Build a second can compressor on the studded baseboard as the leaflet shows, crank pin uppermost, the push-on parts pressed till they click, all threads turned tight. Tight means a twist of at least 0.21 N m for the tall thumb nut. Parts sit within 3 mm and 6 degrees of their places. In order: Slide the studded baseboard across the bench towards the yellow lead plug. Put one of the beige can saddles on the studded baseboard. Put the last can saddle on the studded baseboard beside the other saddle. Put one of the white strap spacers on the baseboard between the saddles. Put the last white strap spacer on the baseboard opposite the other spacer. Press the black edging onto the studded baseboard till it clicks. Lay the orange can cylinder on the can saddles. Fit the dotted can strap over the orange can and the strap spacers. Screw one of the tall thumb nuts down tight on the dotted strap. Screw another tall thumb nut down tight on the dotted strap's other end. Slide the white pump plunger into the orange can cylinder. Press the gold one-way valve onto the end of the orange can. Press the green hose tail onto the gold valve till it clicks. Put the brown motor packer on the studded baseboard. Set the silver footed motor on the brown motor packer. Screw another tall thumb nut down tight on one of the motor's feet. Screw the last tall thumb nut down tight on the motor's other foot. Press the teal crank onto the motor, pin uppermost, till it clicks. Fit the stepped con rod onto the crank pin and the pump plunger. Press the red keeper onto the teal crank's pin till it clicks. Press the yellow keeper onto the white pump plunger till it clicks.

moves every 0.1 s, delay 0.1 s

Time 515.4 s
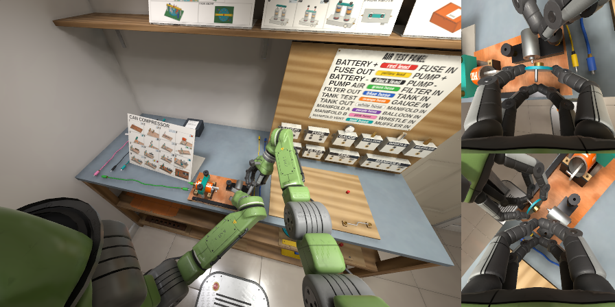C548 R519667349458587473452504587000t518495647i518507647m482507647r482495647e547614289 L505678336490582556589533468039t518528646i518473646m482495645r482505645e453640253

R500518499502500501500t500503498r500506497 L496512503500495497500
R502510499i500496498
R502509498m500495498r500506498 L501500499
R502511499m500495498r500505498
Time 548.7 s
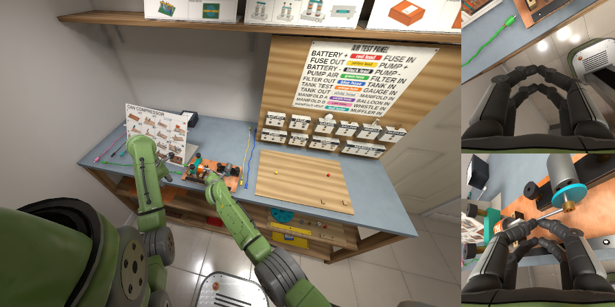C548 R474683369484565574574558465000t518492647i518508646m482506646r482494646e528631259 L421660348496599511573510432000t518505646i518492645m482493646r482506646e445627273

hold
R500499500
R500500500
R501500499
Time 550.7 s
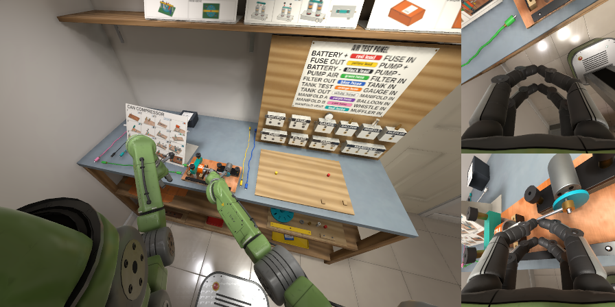C548 R474683371484565574574558466000t518493647i518508647m482506646r482494646e527630261 L421660348496599511573510432000t518505646i518492645m482493646r482506646e445627273

R501500500
R502499500
R502499500
hold
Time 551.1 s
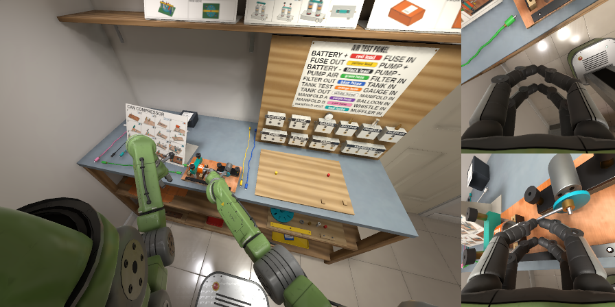C548 R474683371484565574574558466000t518493647i518508647m482506646r482494646e527630261 L421660348496599511573510432000t518505646i518492645m482493646r482506646e445627273

R501499500
R501499501
hold
hold
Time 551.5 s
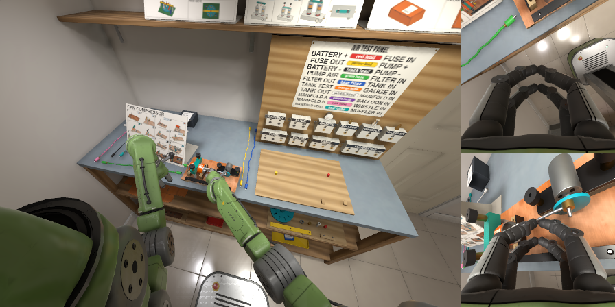C548 R475683372484565574574558466000t518493647i518508647m482506646r482494646e527630262 L421660348496599511573510432000t518505646i518492645m482493646r482506646e445627273

R501499499
hold
L502498501
L506490510502504497500
L512482520505509493500
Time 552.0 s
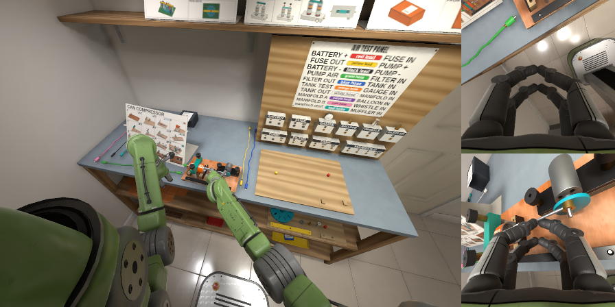C548 R475683372484565574574558466000t518493647i518508647m482506646r482494646e527630262 L422659349497599511573510432000t518505646i518492645m482493646r482506646e445627273

L523484526510515488500
Re500501501 L534492527514519485500e497501505
L540503521517521484500
Rt501504498r500504498 L539515513518522484500
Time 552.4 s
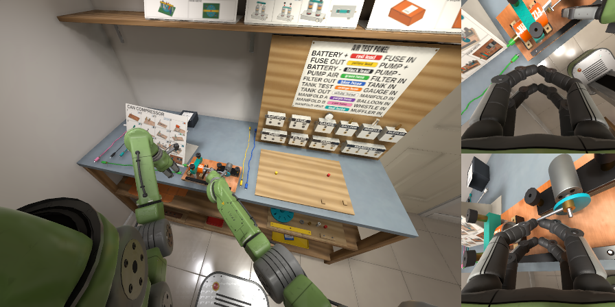C548 R475683372484565574574558466000t518493647i518508647m482506646r482494646e527630261 L433654360518595524557510419000t518505646i518492645m482493646r482506646e444625277

Rt501505497i499494498m500495498r500505497 L534530500519521485500
Ri499494498 L527542489519518487500
Ri499494498r500505498 L517550486514512491500
Ri499493498m500494498 L509551489508506495500
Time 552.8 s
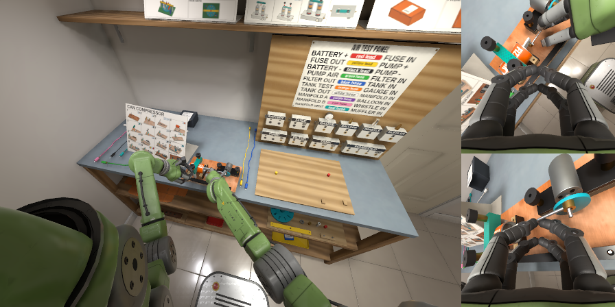C548 R475683372484565574574558466000t518493646i518509647m482506646r482494646e527630262 L446668360545581538536523409000t518505646i518492645m482493646r482506646e445635269

L504544494
L502534497
L501519498
Rt500505498i499493497
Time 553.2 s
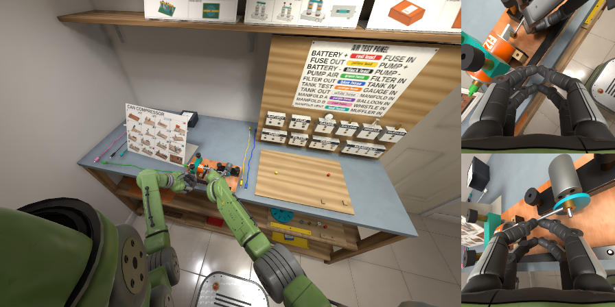C548 R475683372484565574574558466000t518493646i518508647m482506646r482493646e527630262 L448685359548578540533526409000t518505646i518492645m482493646r482506646e447641263

Rt500506498i500492497m500493497r500507497
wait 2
Ri500491496
hold
L502499499
hold
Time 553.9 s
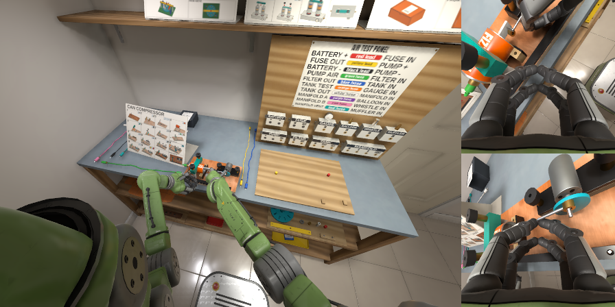C548 R475683372484565574574558466000t518493646i518508647m482506646r482494646e527630262 L448685359548578540534526409000t518505646i518492645m482493646r482506646e448642262

hold
hold
R501499498
R500499497
R500499497
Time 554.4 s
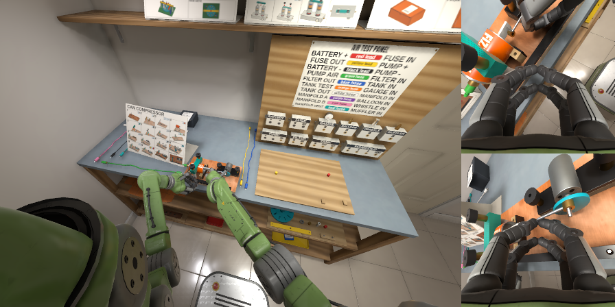C548 R475683372484565574574558466000t518493647i518508647m482506646r482494646e527630262 L448685358548578540534526409000t518505646i518492645m482493646r482506646e448642262

R500499496t500504498i500495498m500496498r500505498 L501499499
R499499495r500504498
R499499495
R499499495
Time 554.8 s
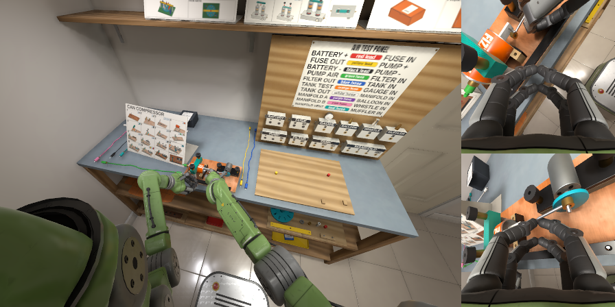C548 R474683370484565574574558466000t518493646i518508647m482506646r482494646e527631261 L448685358548578540534526409000t518505646i518492645m482493646r482506646e448642262

R500499495
R500499494
R500499494
R500499494
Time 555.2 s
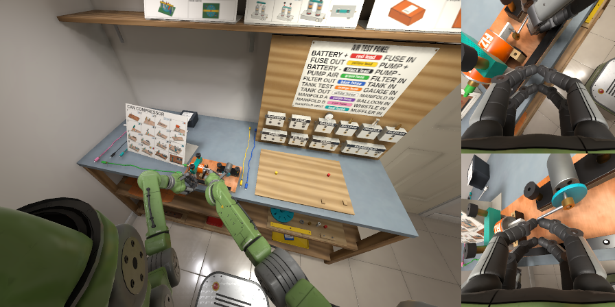C548 R474683369484565574574558466000t518493646i518508647m482506646r482493646e528631259 L448685358548578540534526409000t518505646i518492645m482493646r482506646e448642262

R499499495
R499500495
R500500495
R500499495
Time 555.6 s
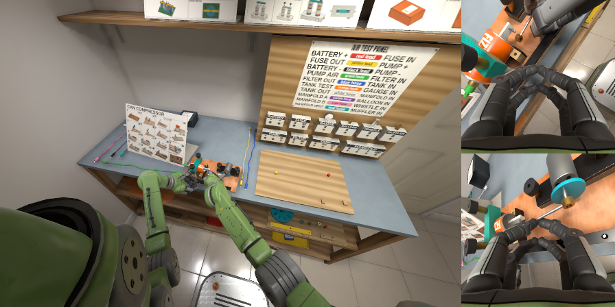C548 R473683367484565574574558466000t518493646i518508647m482506646r482493646e528631258 L448685359548578540534526409000t518505646i518492645m482493646r482506646e448642262

hold
R500499498
hold
hold
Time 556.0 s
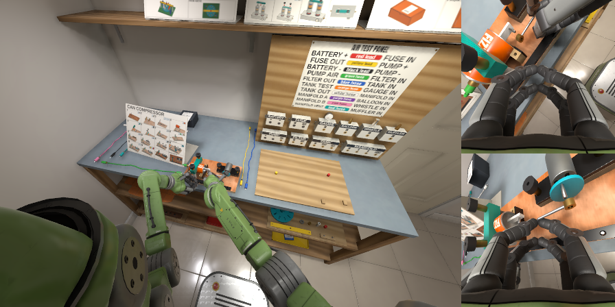C548 R473683366484565574574558465000t518493646i518508647m482506646r482493646e528632257 L448685359548578540534526409000t518505646i518492645m482493646r482506646e448642262

hold
R500498499499505499500
R500497499498510499500
R499496499498512498500
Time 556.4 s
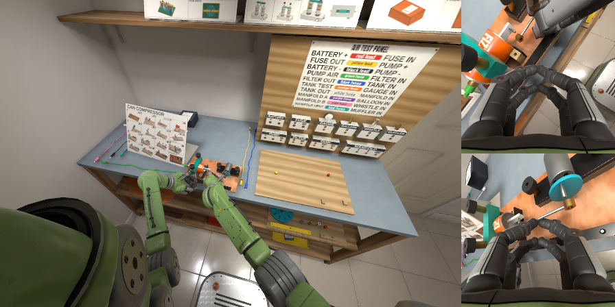C548 R473682366487566574572557462000t518493646i518508647m482506646r482493646e527631258 L448685359548578540534526409000t518505646i518492645m482493646r482506646e447642262

R499496498499512498500 Lm500503498
R500496498499508499500
R501499498
hold
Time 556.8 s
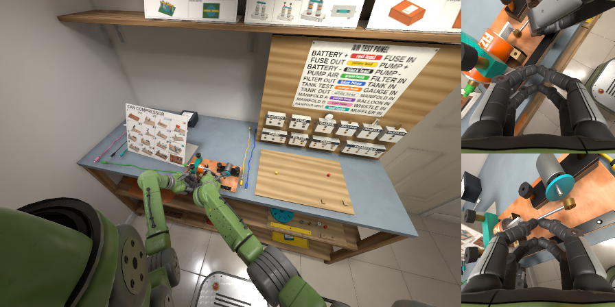C548 R473681366499567574568555451000t518493646i518508647m482506646r482493646e523629260 L448685358548578540534526409000t518505646i518492645m482493646r482506646e448642262

hold
hold
R501499500
R501499501
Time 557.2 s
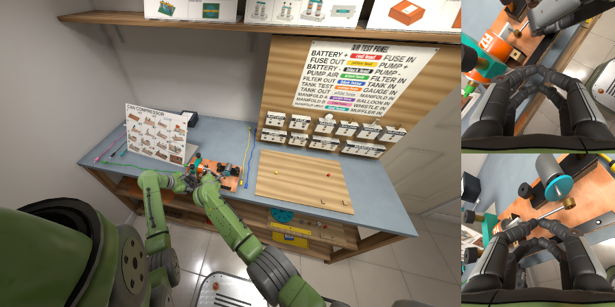C548 R473682366499568574568555451000t518493646i518508647m482506646r482493646e523629261 L448685359548578540534526409000t518505646i518492645m482493645r482506646e447642262

R501499501500500501500
R502499500
hold
hold
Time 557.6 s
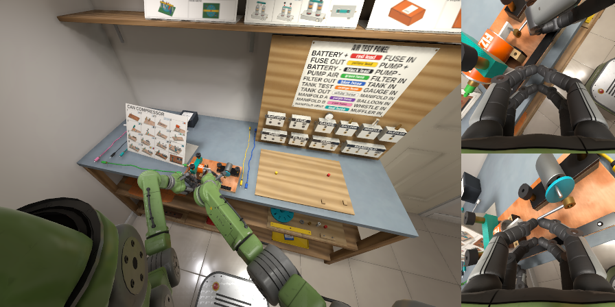C548 R474682367498568574567555451000t518493646i518508647m482506646r482493646e523629261 L448685358548578540534526409000t518505646i518492645m482493645r482506646e448642262

R501499500
R500500500
R500500500 Lm500504499
R500499500
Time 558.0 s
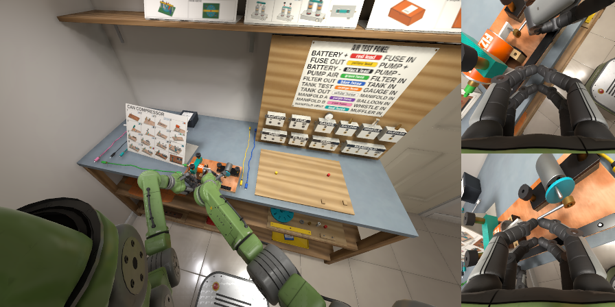C548 R473682367498568574567555451000t518493646i518508647m482506646r482493646e523629261 L448685359548578540534526409000t518505646i518492645m482493645r482506646e448642262

R500498500
R500498500
R501498500
R502498500
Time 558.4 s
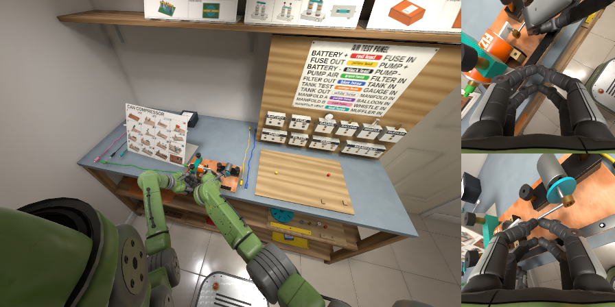C548 R473681368498568574567555451000t518493646i518508647m482506646r482493646e522629262 L448685359548578540534526409000t518505646i518492645m482493646r482506646e448642262

R502498499
R502499499
hold
R502500500
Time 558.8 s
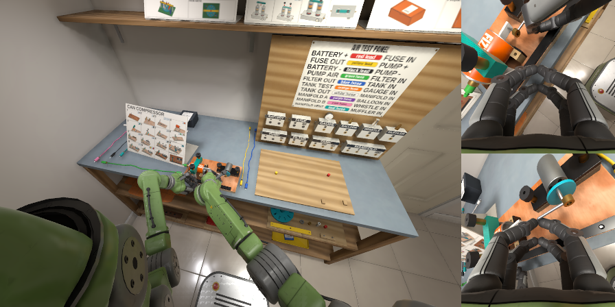C548 R474681368498568574567555451000t518493646i518508647m482506646r482493646e523629262 L448685359548578540534526409000t518505646i518492645m482493646r482506646e448642262

hold
R501500500
R500499500t500503499i501494498
hold
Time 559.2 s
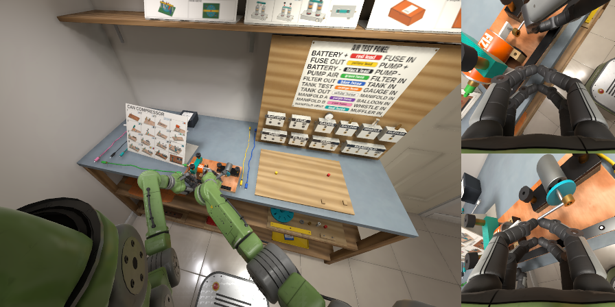C548 R474682368498568574567555451000t518493646i518508647m482506646r482493646e523629262 L448685359548578540534526409000t518505646i518492645m482493646r482506646e448642262

hold
hold
R500498499496502499500 Li500504499
R499496498493504498500
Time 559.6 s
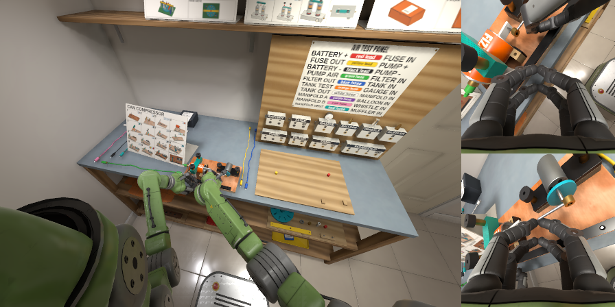C548 R474682368499568573567555450000t518493647i518508647m482506646r482493646e523629262 L448685359548578540534526409000t518505646i518492645m482493646r482506646e448642262

R499497498495504498500
R500500498498503499500
Li500503499
hold
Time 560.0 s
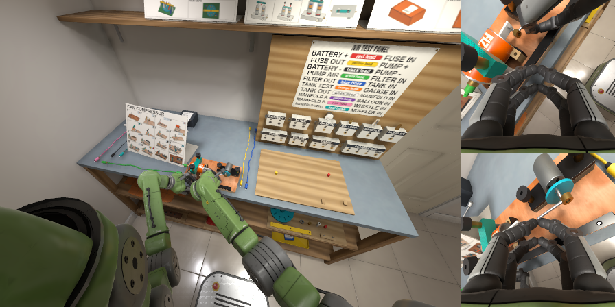C548 R474681368504572569565550444000t518493647i518508647m482506646r482493646e520626265 L448685358548578540534526409000t518505646i518492646m482493646r482506646e448642262

hold
R501499499
R501499500
R501498500
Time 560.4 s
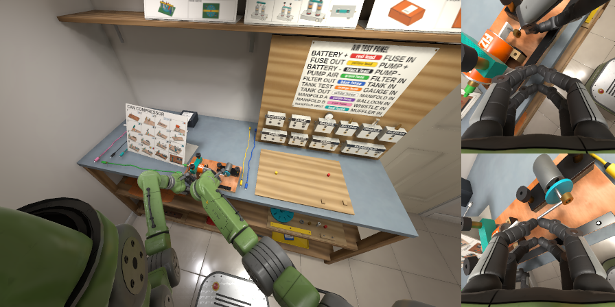C548 R473681368504572569565550444000t518493647i518508647m482506646r482493646e519626265 L448685359548578540534526409000t518505646i518492646m482493646r482506646e448642262

hold
R501499500
hold
R501501500
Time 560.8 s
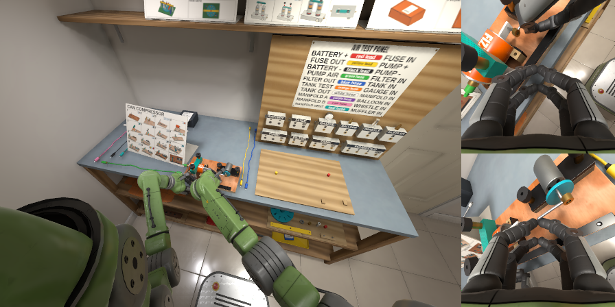C548 R474681368504572569565550444000t518493647i518508647m482506646r482493646e520626265 L448685359548578540534526409000t518505646i518492646m482493646r482506646e448642262

hold
Ri501494497
hold
hold
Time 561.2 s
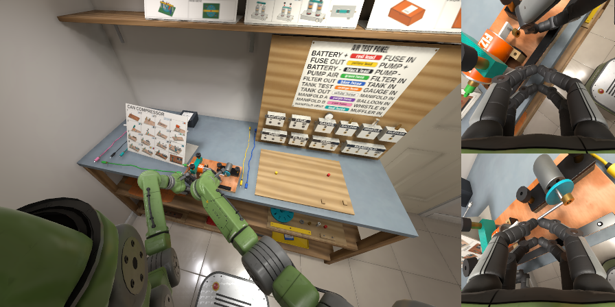C548 R474681368504572569565550444000t518493647i518508647m482506646r482493646e519626265 L448685359548578540534526409000t518505646i518492646m482493646r482506646e448642262

R501499500
Ri501492497m500495498r500505498
R501499500t500504498i501491496m500494497r500506497
Rt500505498i501491496m500493497r500507497
Ri501490496
R501499500i501491496
Ri501491496
Ri501491496
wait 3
R501498501
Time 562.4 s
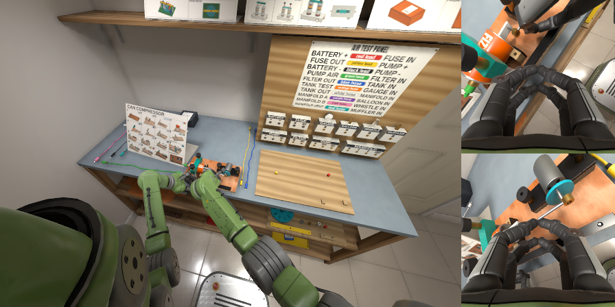C548 R474681369504572569565550444000t518493646i518508646m482506646r482494646e519626266 L448685359548578540534526409000t518505646i518492646m482493646r482506646e448642262

hold
R501499501
hold
hold
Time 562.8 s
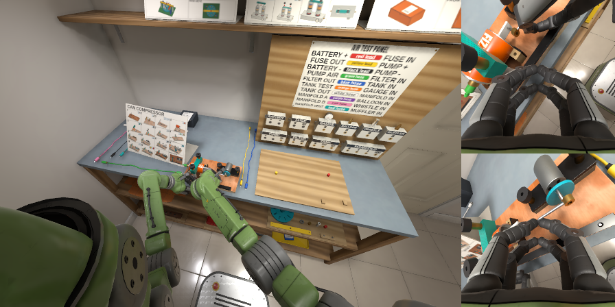C548 R474681369504572569565550443000t518493646i518508646m482506646r482494646e519626266 L448685359548578540534526409000t518505646i518492646m482493646r482506646e448642262

hold
R502499501
hold
hold
R501499501
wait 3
R501499499
R500499497
R500499496499500502500
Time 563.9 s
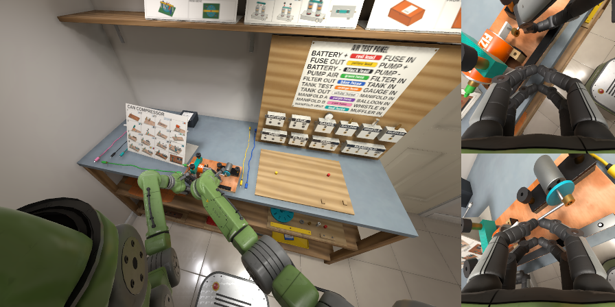C548 R474681369504572569565550443000t518493646i518508646m482506646r482494646e519626266 L448685359548578540534526409000t518505646i518492646m482493646r482506646e448642262

R500500496498501505500
R501501496498501507500t500503498i501493497m500496498r500504498
R501501496497501508500t500503499i501494498m500497499r500504499
Ri501497499
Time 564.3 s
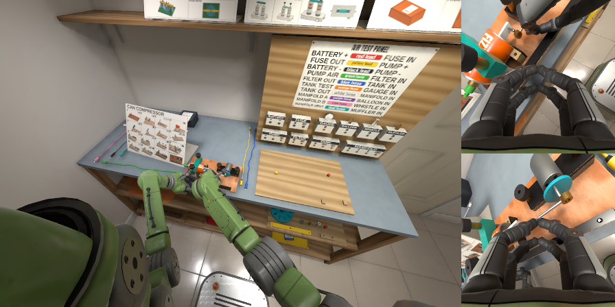C548 R473682367500574567562553442000t518494646i518506645m482506646r482494646e521626264 L448685358548578540534526409000t518505646i518492646m482493646r482506646e448642262

hold
Ri500497499m500496498
Rt500503499i500496499m500495498r500505498
Rt500504498i500495498m500494497r500506497
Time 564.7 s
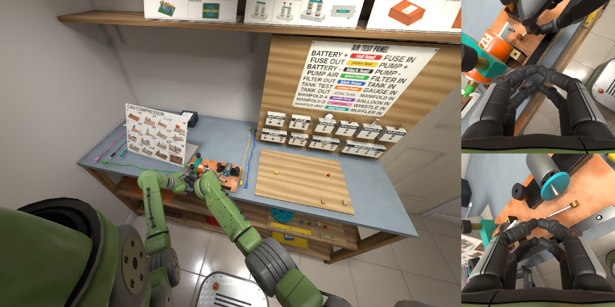C548 R473682367497575566559554440000t518493646i518506646m482506646r482494646e522627265 L448685359548578540534526409000t518505646i518492646m482493646r482506646e448642262

Rt500505497i500493497m500493497r500507497
Rt500506498m500492497r500508497
Rt500503499i500496499m500496499r500504499
R500499498
Rr500504498
Ri500496498m500495498
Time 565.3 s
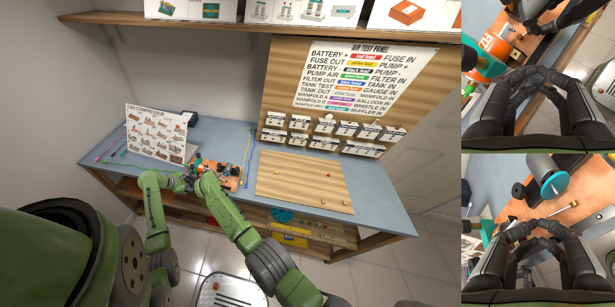C548 R473682367497575566559554440000t518493647i518506646m482506646r482494646e522627264 L448685358548578540534526409000t518505646i518492646m482493646r482506646e448642262

hold
R501492496499501501500t500502498i500497498m500497498r500503498
R502478492498503502500t500498499i500502499m500502499r500498499
R507469487494509505500t500493500i500507500m500507500r500493500 L506496494499502497500t500498499i500502499
R518469484487518509500t500492501i500509501m500508501r500492501 L515492486495504492500
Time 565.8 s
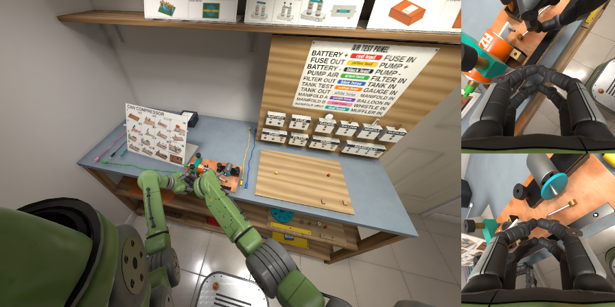C548 R473678365497576565557554439000t518492646i518506646m482507646r482493646e522626263 L448685358548578540534526409000t518505646i518492646m482493646r482506646e448642262

R527475483482525510500 L522490479492505489500
R531484484480528510500t500498500i500503500 L526489475490506486500i500503499
R532491485481530509500i500501500m500501500r500499500 L529489473490507484500
R533495485481531507500 L529491473489507484500
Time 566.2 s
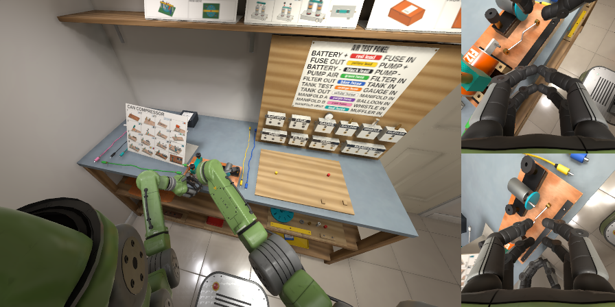C548 R483668359504589546527544414014t518485647i518514646m482514647r482486647e524620266 L457681351561573529530512406000t518505646i518492645m482493646r482506646e448640262

R533497484481532504500 L530493472489507484500
R535499484482532502500 L530494472489507483500
R534500485484529500500 L531496471488508483500e501500499
R532501485487524499500 L531497471488508483500
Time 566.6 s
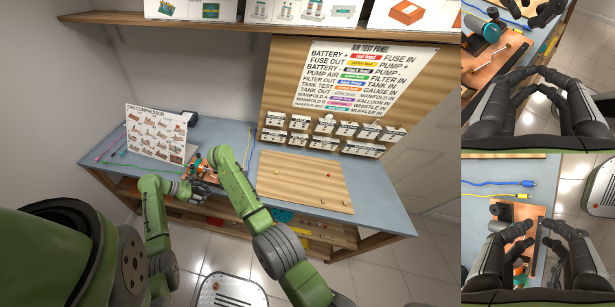C548 R497668351511598519483520404013t518485646i518514646m482514647r482485646e526615272 L469678339579560512522491403000t518505646i518492645m482493646r482506646e449638260

R523502489491516499500 L529499473489507484500
R512501494496508499500 L526500476491506486500
L518500483494505490500
L508500491t500497499
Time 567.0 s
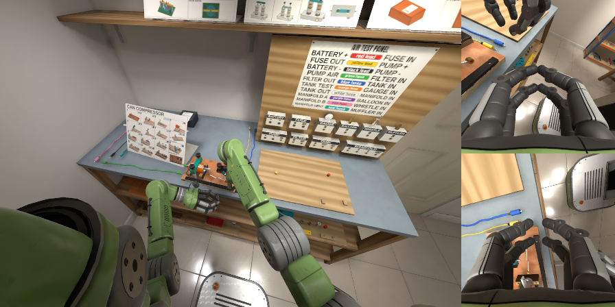C548 R506669347514599503460509409013t518485646i518514646m482514647r482485646e528612274 L481677328591542496509473404000t518505646i518492645m482493646r482506646e449638258

L502499497
L501499499499500500500
hold
hold
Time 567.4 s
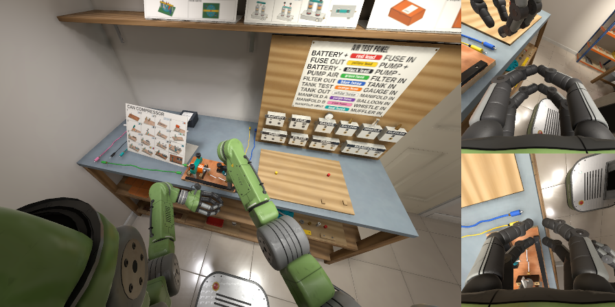C548 R506668347515599503459509409013t518485646i518514646m482514647r482485646e528612275 L483677326592538493505470405000t518505646i518492646m482493646r482506646e450638258

B501503500
B506512500
B513526499
B520538499
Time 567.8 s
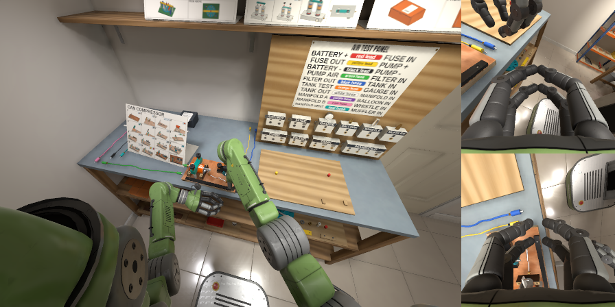C548 R505668348515599503459509409013t518485646i518514646m482514647r482485646e526612276 L483676327592539493505470405000t518505646i518492646m482493646r482506646e448638260

B525547499
B527550499
B526550499
R502499498 B523544499
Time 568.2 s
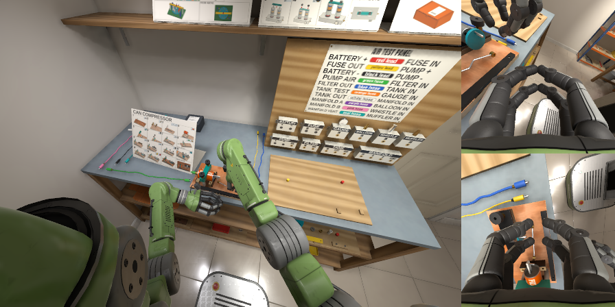C548 R506669347515599503460509409013t518485646i518514646m482514647r482485646e528612275 L483677326592538493505470405000t518505646i518492646m482493646r482506646e449638259

B518535499
B511522500
B504509500
hold
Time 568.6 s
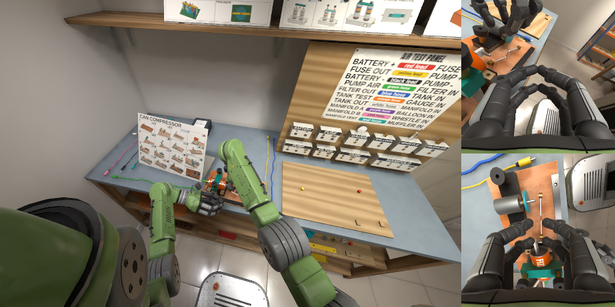C548 R507669346515599502460509409013t518485646i518514646m482514647r482485646e531612272 L485677325592538493505470405000t518505646i518492646m482493646r482506646e452638256

hold
hold
hold
hold
